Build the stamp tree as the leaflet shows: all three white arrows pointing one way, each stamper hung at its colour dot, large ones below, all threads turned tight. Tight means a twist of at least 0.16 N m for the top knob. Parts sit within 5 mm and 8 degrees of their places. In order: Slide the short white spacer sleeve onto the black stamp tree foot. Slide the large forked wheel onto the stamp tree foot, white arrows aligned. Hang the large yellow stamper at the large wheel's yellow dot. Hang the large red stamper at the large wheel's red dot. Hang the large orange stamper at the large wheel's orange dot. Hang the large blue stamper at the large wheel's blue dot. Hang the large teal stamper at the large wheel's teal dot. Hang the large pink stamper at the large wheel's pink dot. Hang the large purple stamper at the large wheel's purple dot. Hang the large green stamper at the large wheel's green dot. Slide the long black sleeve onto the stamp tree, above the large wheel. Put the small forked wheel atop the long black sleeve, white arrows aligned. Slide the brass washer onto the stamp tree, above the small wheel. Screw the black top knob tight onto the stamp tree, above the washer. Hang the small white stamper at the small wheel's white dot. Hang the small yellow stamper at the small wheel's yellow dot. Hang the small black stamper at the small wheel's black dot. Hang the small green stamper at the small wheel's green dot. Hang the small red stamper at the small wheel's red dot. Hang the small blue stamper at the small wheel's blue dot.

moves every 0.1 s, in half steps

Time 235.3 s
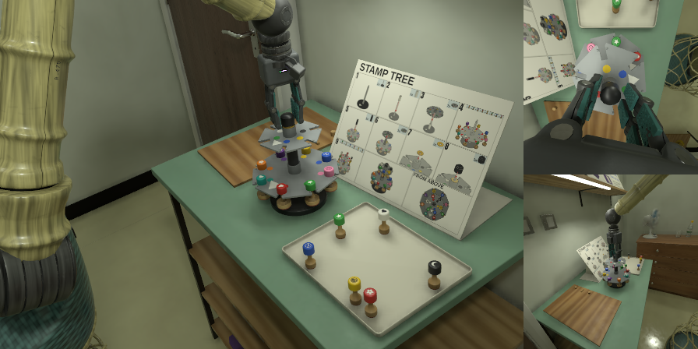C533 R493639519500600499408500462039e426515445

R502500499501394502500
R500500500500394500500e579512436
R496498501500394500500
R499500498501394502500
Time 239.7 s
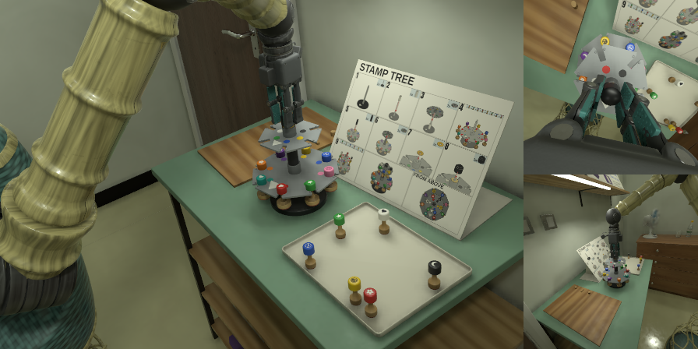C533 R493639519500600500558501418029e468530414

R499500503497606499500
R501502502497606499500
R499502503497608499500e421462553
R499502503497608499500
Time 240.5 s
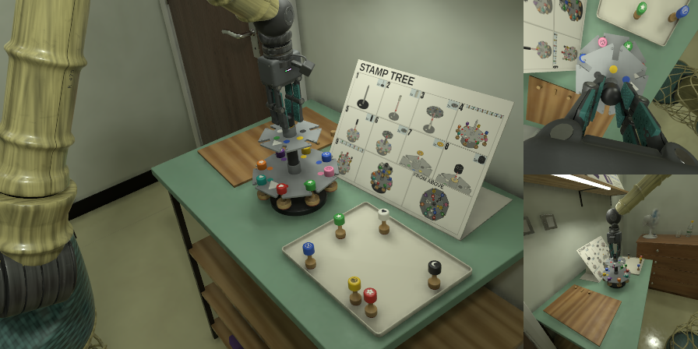C533 R494639519500600501414501448029e436515437

R498502501496608501500e420496575
R496504501496608501500
R496504501496606501500e427508575
R496504501496606501500
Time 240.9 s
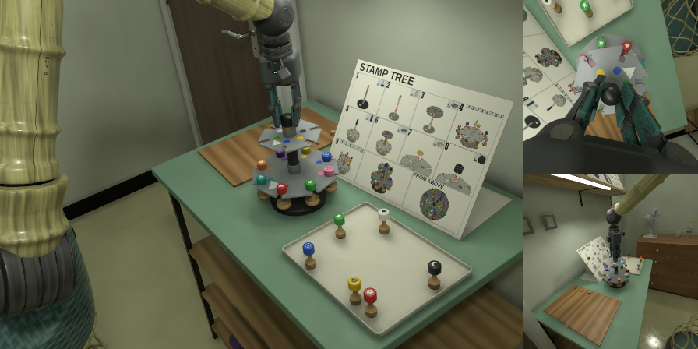C533 R494639519501600500404500528029e418515452

R496504501498606501500
R496504501498586501500e445520560
R497504503498544501500
hold
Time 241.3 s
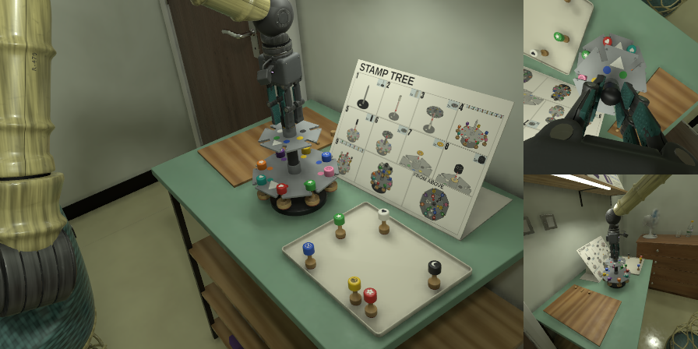C533 R494639519501600500429501571029e407518464

hold
R496504501501498502510
hold
hold
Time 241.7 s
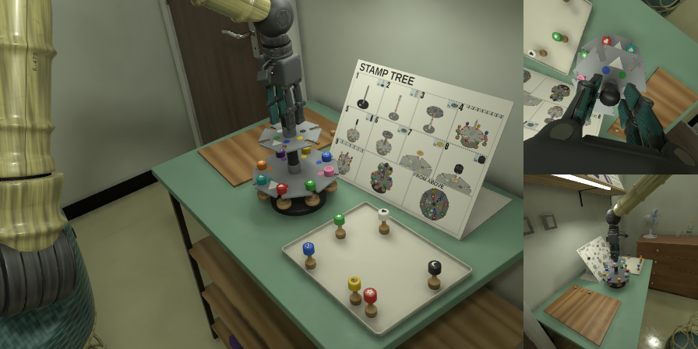C533 R494639519500600500429500571039e407518464

hold
R498498501500494500500
R498500501500458500500
R500500500500416500500
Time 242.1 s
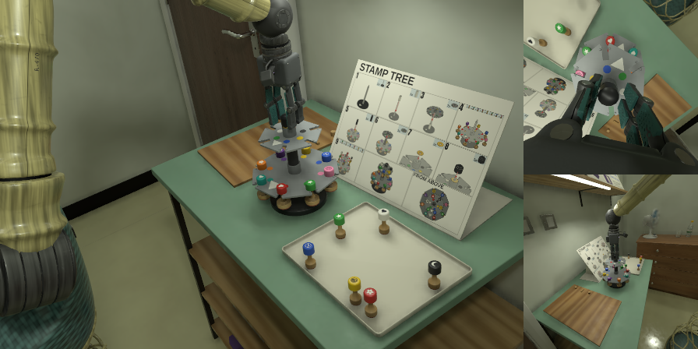C533 R493639519500600500415500553039e409518462

R501498497500396500500e571482430
R501498497500392500500
R500498500500394500500e578494428
R499500503500394500500
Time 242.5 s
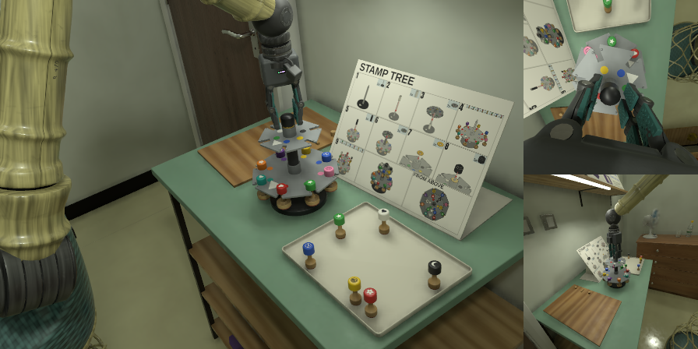C533 R493639519501600500403500474039e425515447

R500500500501392502500
R502498499501392502500e584510432
R500498500500394500500
R500500500500394500500e582522439
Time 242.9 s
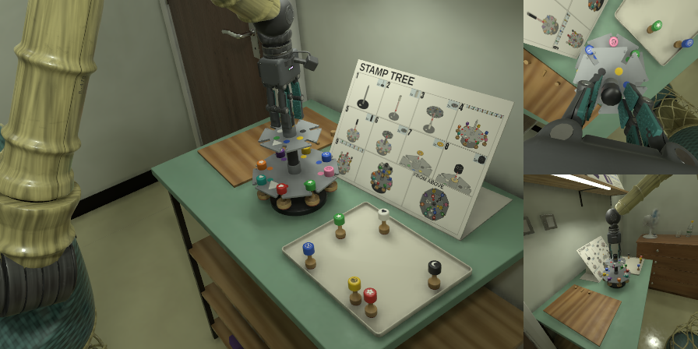C533 R494639519501600500454500411039e442517432

R498500501501394502500
R502500499501394502500e581534442
R499500498500392500500
R498500501500392500500e576544452
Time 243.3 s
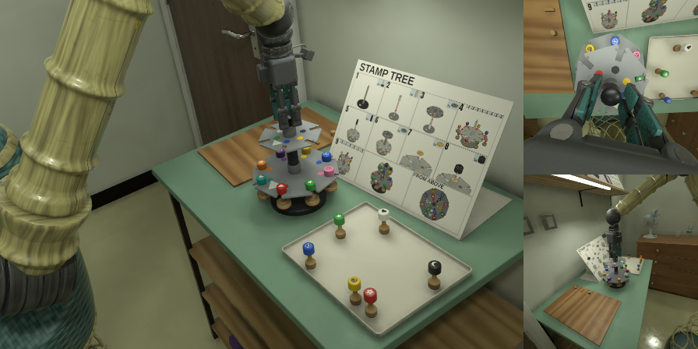C533 R493639519500600500534500406039e459524420

R500500500500394500500
R502500499501394502500
R500500500501394502500e566552464
R498500501500392500500
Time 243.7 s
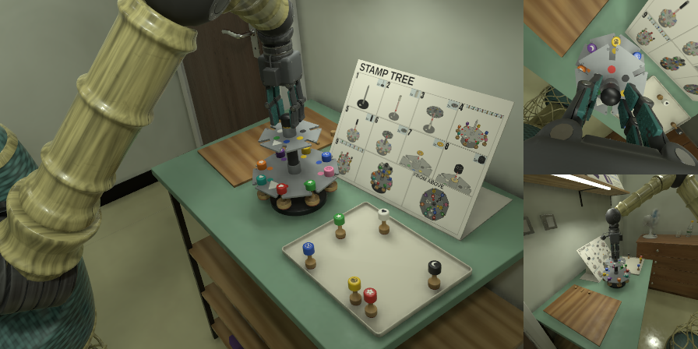C533 R494639519500600500592500461039e474534410

R500500500500392500500e558552473
R498500501500392500500
R500500500500394500500e550552478
R500500500500394500500
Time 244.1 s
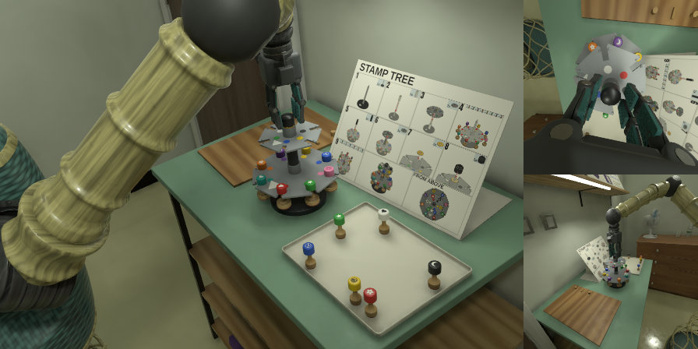C533 R494639519501600500591500541039e486546405

R500502500501392502500
R498502501501392502500e538548487
R498500501500392500500
R500500500500392500500e531544491
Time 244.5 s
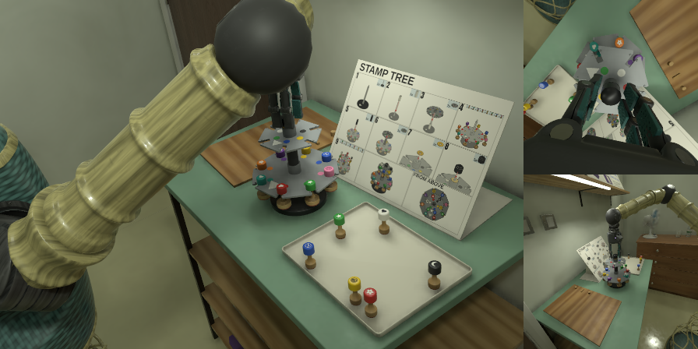C533 R494639519500600500532500595039e494556402

R500500500500394500500
R500500500500398500500e528540494
R498500501500434500500
R498500501500476500500
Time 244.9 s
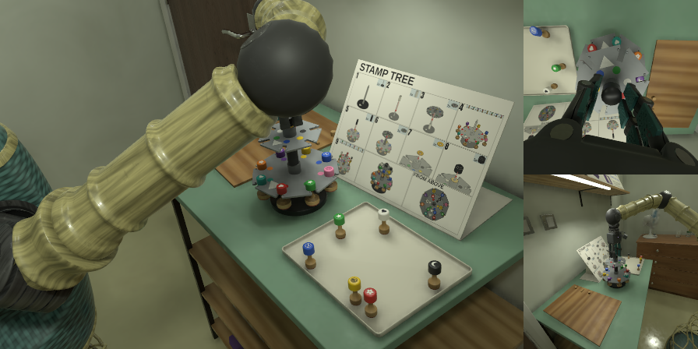C533 R494639519500600500472500596039e499563401

hold
R498500501500500500461
hold
R500500500
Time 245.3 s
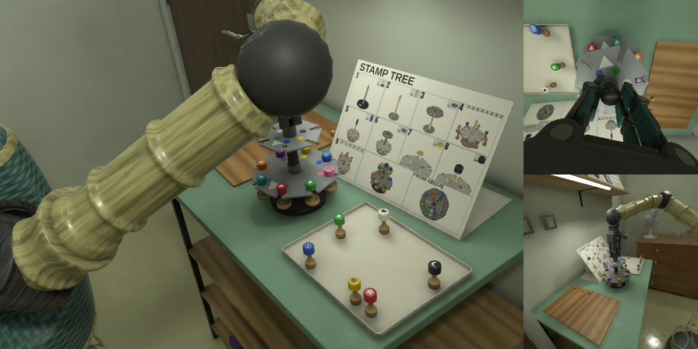C533 R494639519500600500472500596029e499563401

hold
R499500498500506500500
R499500498500542500500
R499500498500584500500e480472503
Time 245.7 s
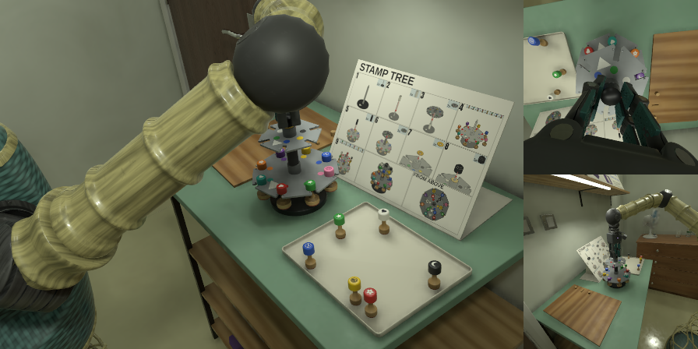C533 R494639519500600500493500600028e498562401

R499500498500604500500
R500500500500608500500e471460508
R498500501497608499500
R498500501497608499500e466454512
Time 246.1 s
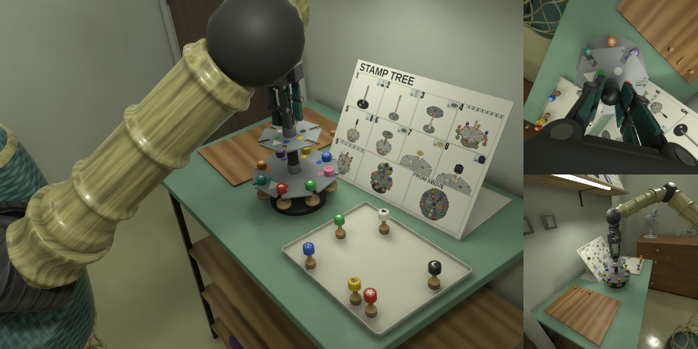C533 R494639519500600500568500573028e492553402

R498500501498608501500
R500500500498608501500e461452516
R498500501497608499500
R498500501497608499500e453450523
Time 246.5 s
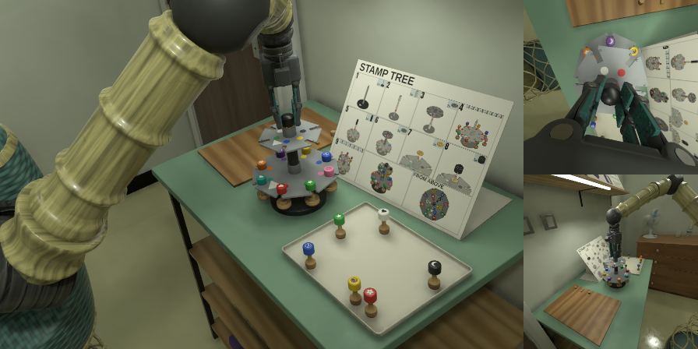C533 R494639519500600500600500499028e483543406

R499500503498608501500
R499500503498606501500
R499500503498606501500e441452531
R499500503500608500500
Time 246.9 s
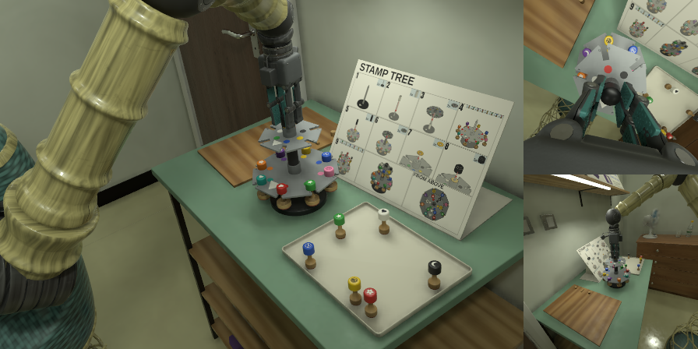C533 R494639519500600500567500426028e472532412

R499500503500608500500e434454540
R499500503497608499500
R499500503497606499500e428460549
R499500503499606498500
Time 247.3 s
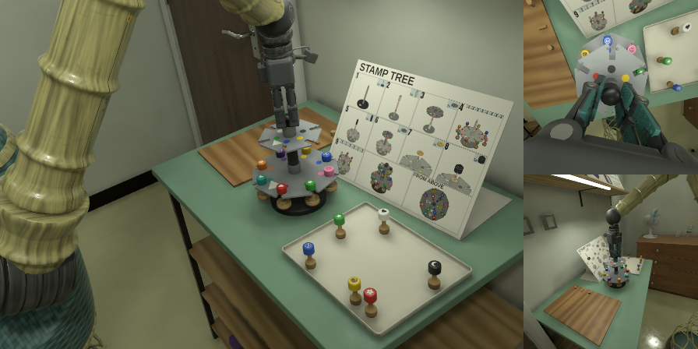C533 R494639519500600500492500400028e457522421

R499500503500608500500
R499502503498608501500e420472560
R499502503497606499500
R499502503497606499500e421484564
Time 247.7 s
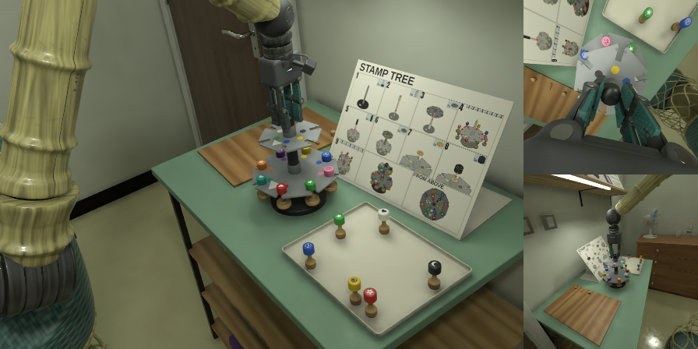C533 R494639519500600500421500439028e439516435

R499502503497606499500
R498502501498606501500
R498502501498608501500e422502572
R496502501498608501500
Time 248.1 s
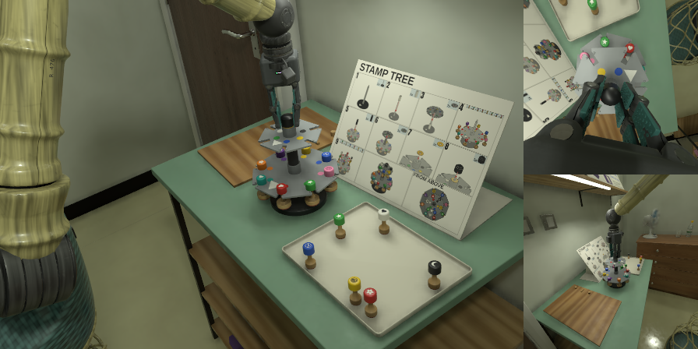C533 R494639519500600500401500516028e422515449

R497504503498606501500e426514573
R497504503498600501500
R497504503498566501500
hold
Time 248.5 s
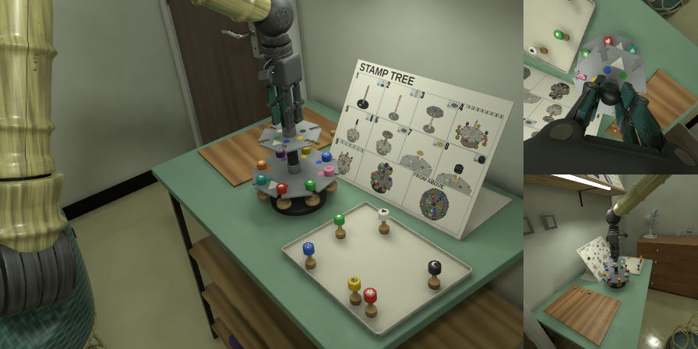C533 R494639519500600500428500569028e408518463

hold
hold
R497502503498498501511
hold
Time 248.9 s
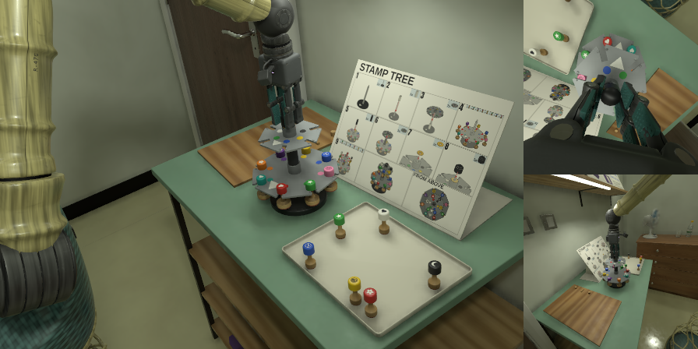C533 R494639519500600500428500570028e408518464

R496504501500498500500
hold
hold
hold
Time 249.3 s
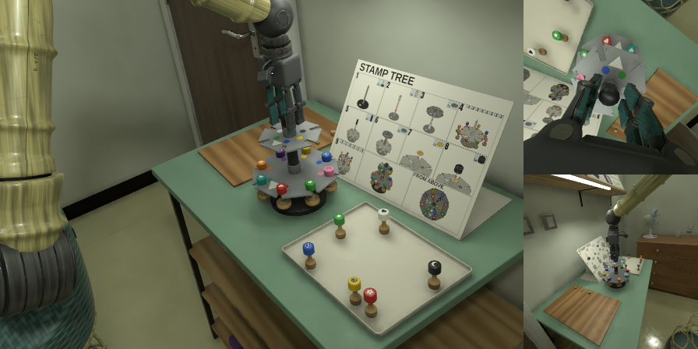C533 R493639519500600500428500569039e408518464

R500500500500494500500
R500498500500460500500e532490470
R500498500500420500500
R501498497500402500500
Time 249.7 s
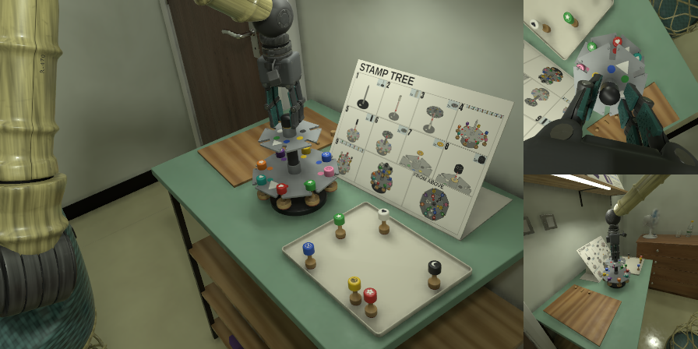C533 R494639519500600500406500535039e414516458

R499500498500398500500e575488431
R498500501501398502500
R500498500501398502500
R502498499500398500500e575506435
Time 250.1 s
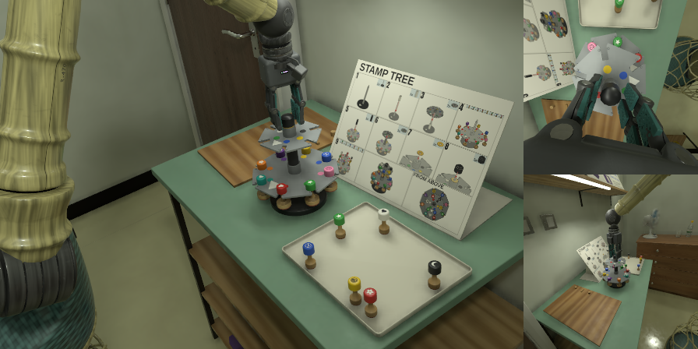C533 R494639519500600500409500459039e430515443

R500498500500398500500
R500500500501398502500
R500500500501398502500e580522440
R500500500500398500500
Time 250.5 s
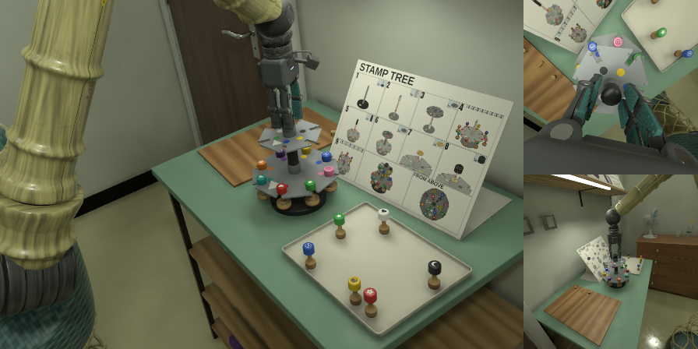C533 R494639519500600500465500406039e447518429

R500500500500400500500e576530445
R498500501500400500500
R500500500501398502500
R499500498501398502500e571544456
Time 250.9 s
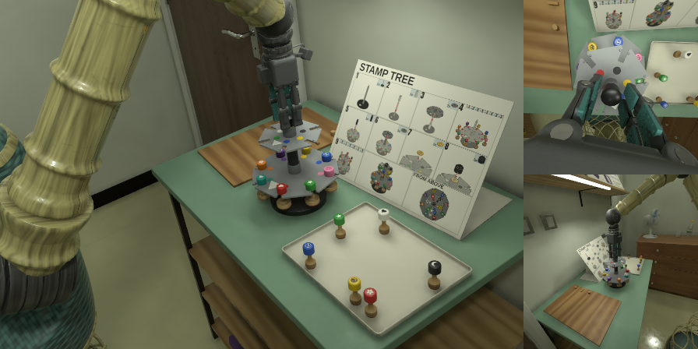C533 R494639519500600500541500409039e462525418

R500500500500398500500
R500500500500398500500e564548465
R498500501500398500500
R500500500501398502500e558550471
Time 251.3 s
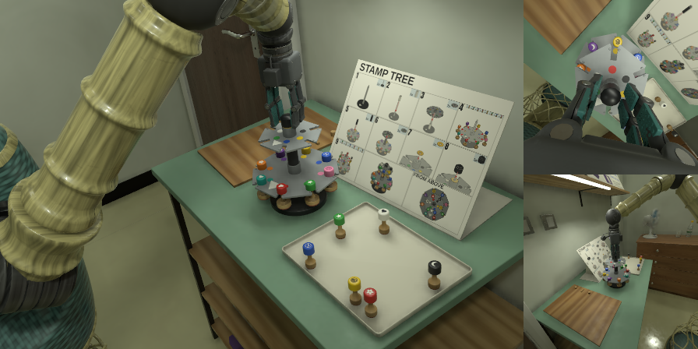C533 R494639519500600500594499465039e476536410

R500500500501400502500
R500502500500400500500e548550479
R498500501500402500500
R498500501500436500500
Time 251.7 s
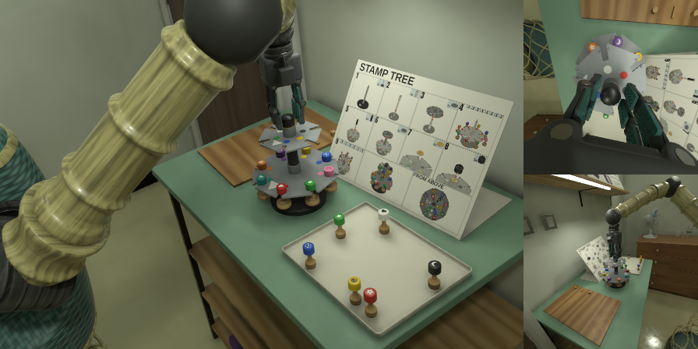C533 R494639519500600500593500536039e486546405

R498500501500478500500
hold
R498498501500500500461
hold
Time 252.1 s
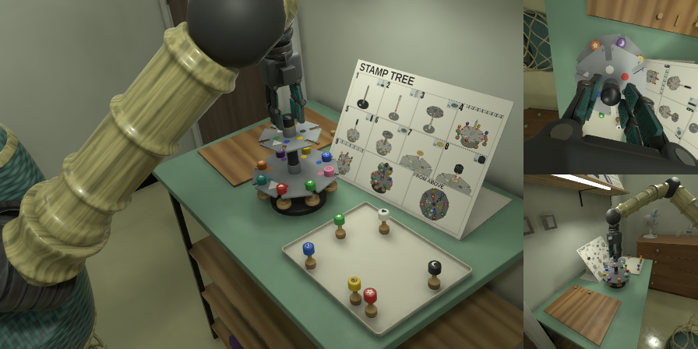C533 R494639519500600500592500540036e487547404

R500500500
hold
R500500500500506500500
R500500500500538500500e489486504
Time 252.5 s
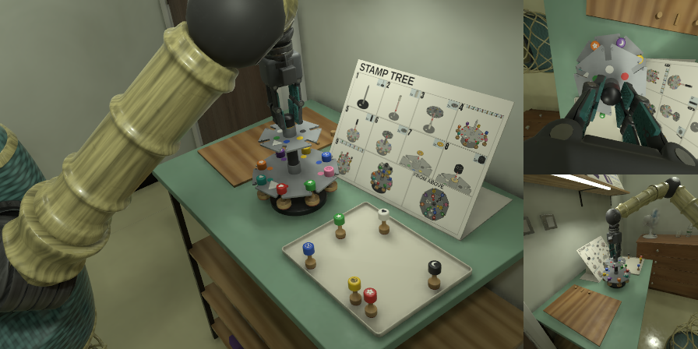C533 R494639519500600500594500535028e487547404

R500500500500576500500
R500500500500596500500e460458518
R499500503497600499500
R499500503497598499500e452454526
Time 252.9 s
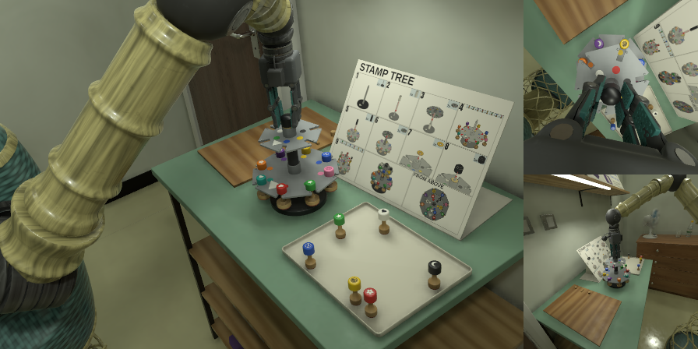C533 R493639519500600500594500465028e479539408

R501500502499598498500
R500500500499598498500
R501502502499598498500e439456537
R499502503497598499500
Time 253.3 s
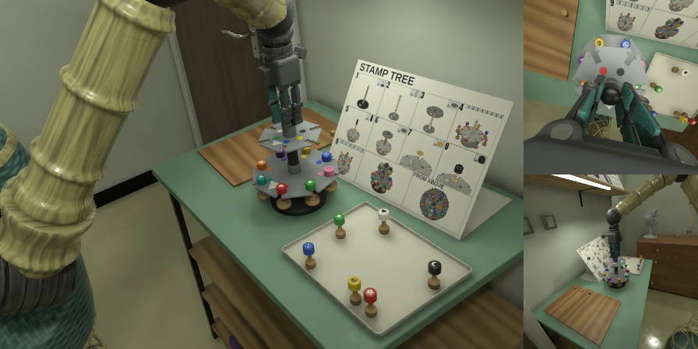C533 R494639519500600500545500411028e468529414

R499502503498598501500e432460543
R499502503497598499500e433462545
R498502501497598499500
R498502501498588501500
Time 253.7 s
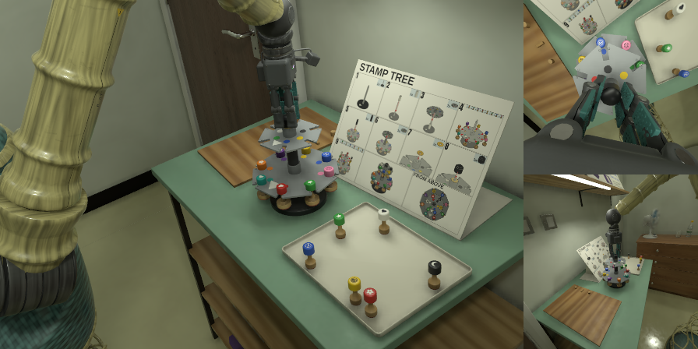C533 R494639519500600501472500404028e453521424

R499502503497574499500
R499502503497556499500e459486534
R499502503498542501500
R498502501498524501500
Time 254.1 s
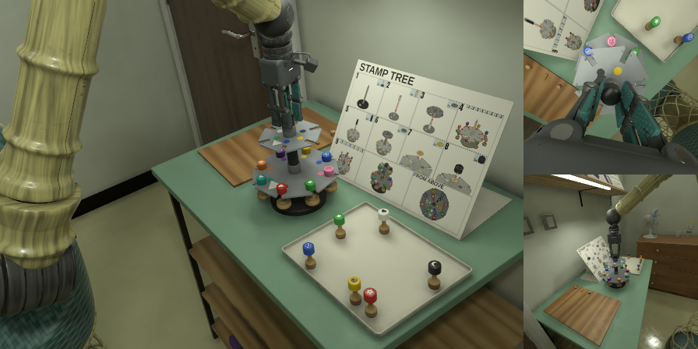C533 R494639519500600500438500421028e444517431

hold
R498502501500504500500
hold
hold
R499502503500502500514
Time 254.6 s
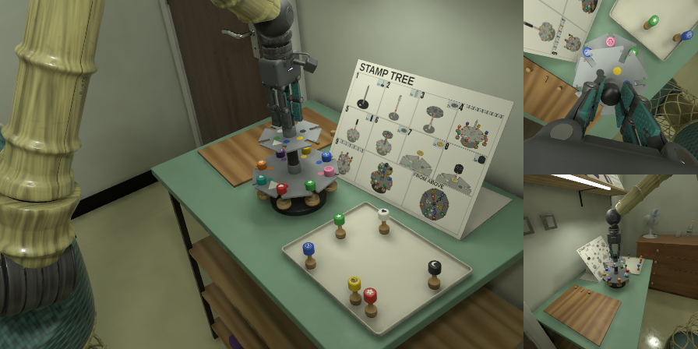C533 R494639519500600500438500422028e443517432

hold
hold
hold
hold
hold
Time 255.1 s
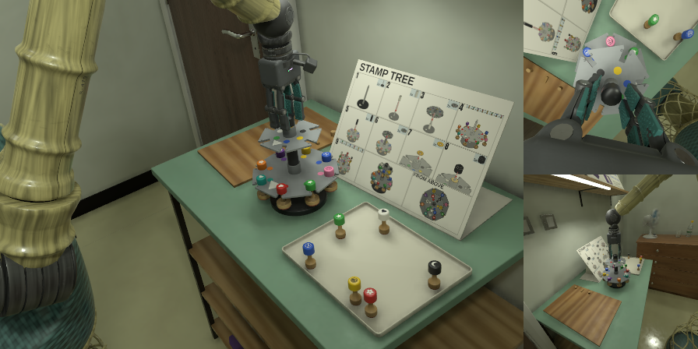C533 R494639519500600500437500422042e443517432

R500482500
R499466498
R502456495
R510460492500502500500
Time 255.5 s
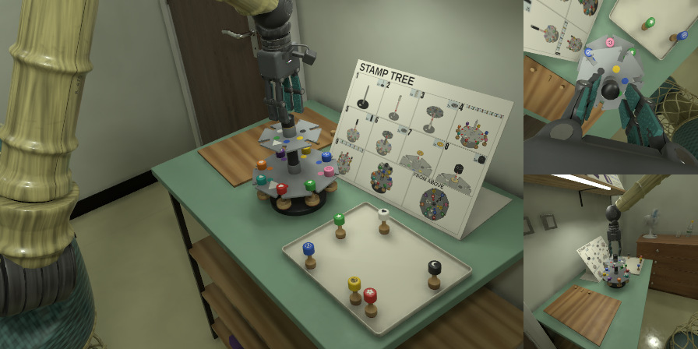C533 R494633518501600500437500422042e441515430

R526482478
R544508461500504500500e525506476
R562526446500508500500e537512474
R573538438500510500497e542516475
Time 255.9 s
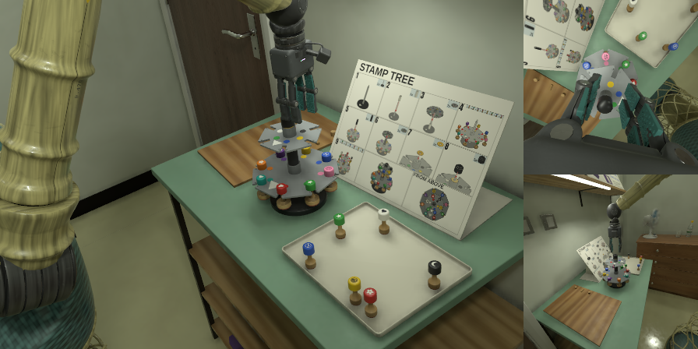C533 R503633510500600500434500425042e445516424

R573544438500508500500e543520478
R571548437500508500500e542520481
R569554437499510498500e543522485
R568560440499510498500
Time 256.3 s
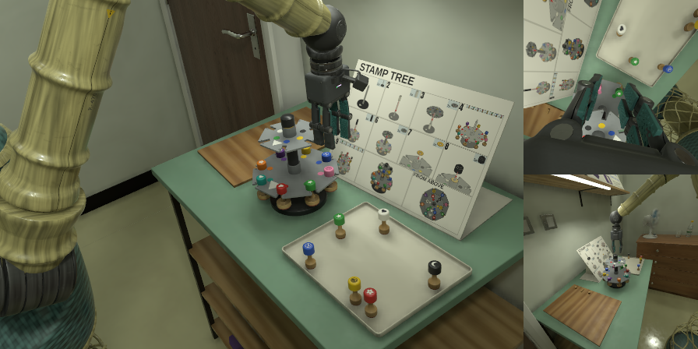C533 R519644496500600500429500430039e455521419

R565564443499508498500
R562566446499508498500
R558570448499508498500e549534493
R555574451499508498500e551538495
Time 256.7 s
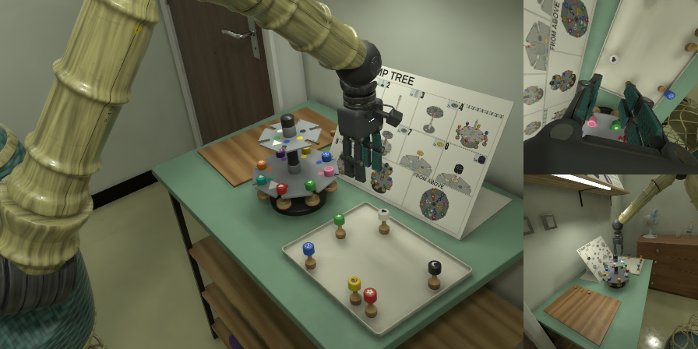C533 R532659484500600500425500434039e465528417

R544570461499508498500
R529560475
R512540487
R503522497
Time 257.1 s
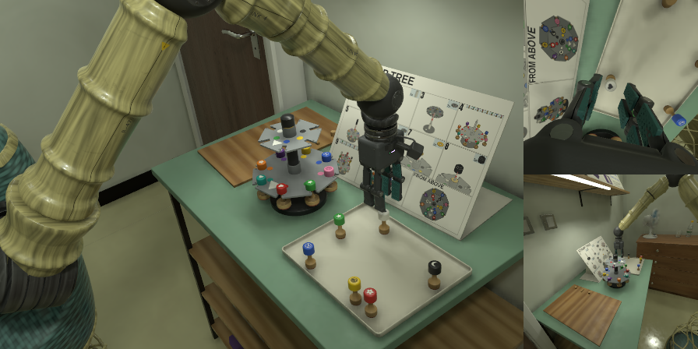C533 R539672477500600500422500437039e473534418

hold
R498502501
hold
hold
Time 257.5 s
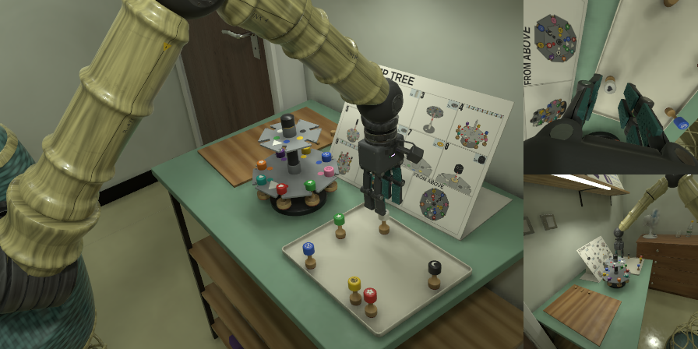C533 R539674477501600500422500437039e473535419

hold
hold
hold
R499498503
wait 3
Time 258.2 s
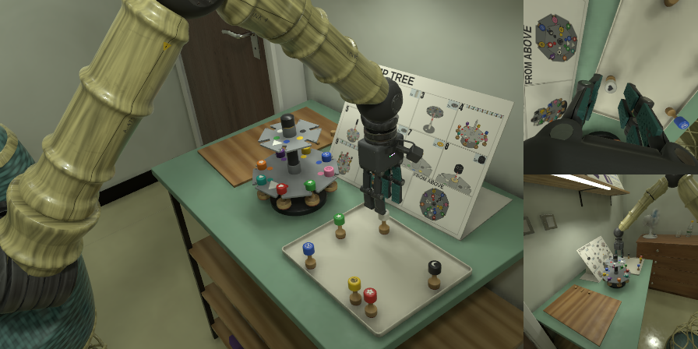C533 R539674478501600500422500437039e473534419

R500508500
R498520501
R498530501
R500530500e517516505
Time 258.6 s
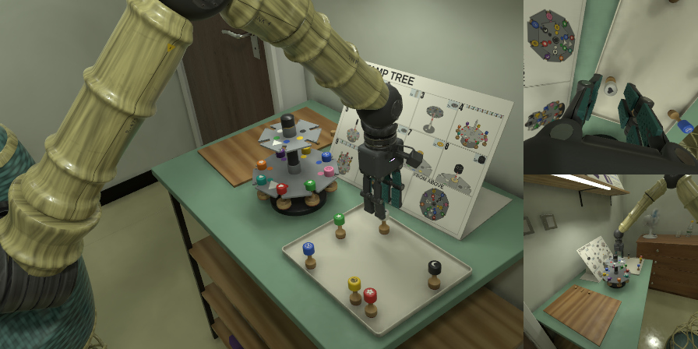C533 R539678478501600500422500437039e475536421

R500524500
R500514500
R498504501500502500500
hold
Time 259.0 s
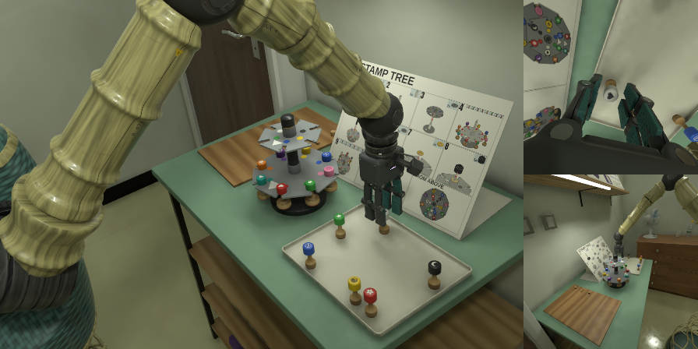C533 R539681478500600500422500437039e477538421

hold
R500500500500500500461
hold
hold
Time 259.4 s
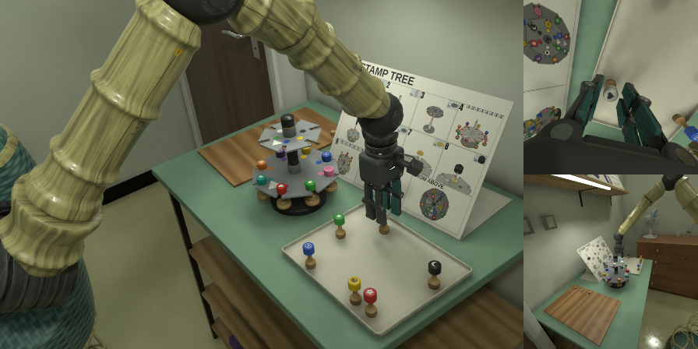C533 R539681478500600500422500437023e477538421

hold
hold
hold
R500482500
R499464503
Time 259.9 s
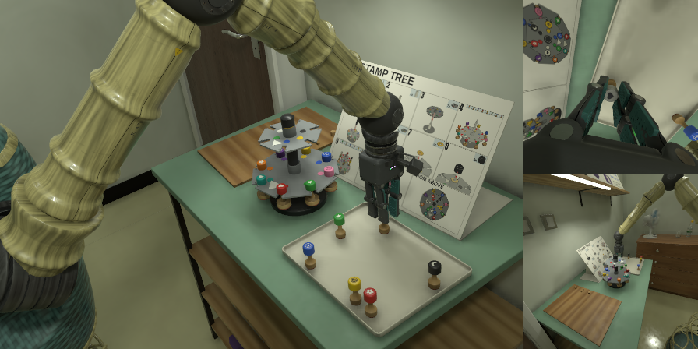C533 R539680477500600500422500438020e476537421

R493444515
R488434532
R479440560e474482518
R471456587
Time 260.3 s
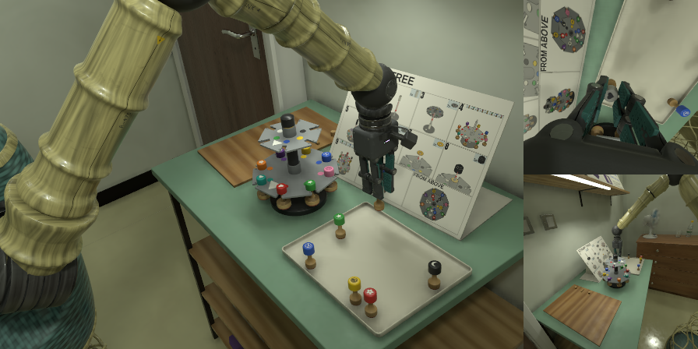C533 R537667485501600500422500438020e470532422

R469464598
R468464601
R467462599e478500552
R467464599e482502551
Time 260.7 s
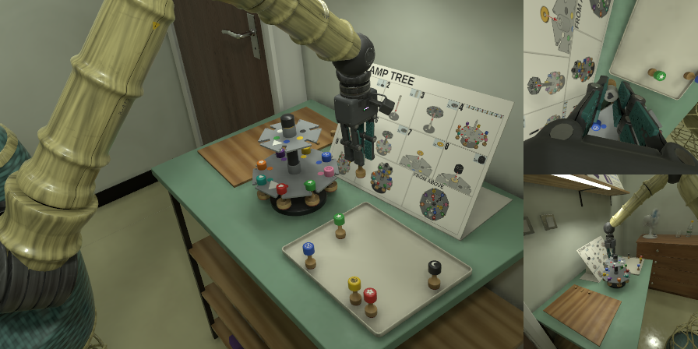C533 R531659507501600499422500438020e465532435

R469466598e481504554
R468464601e478506557
R465464599e475508556
R462464596e474508554
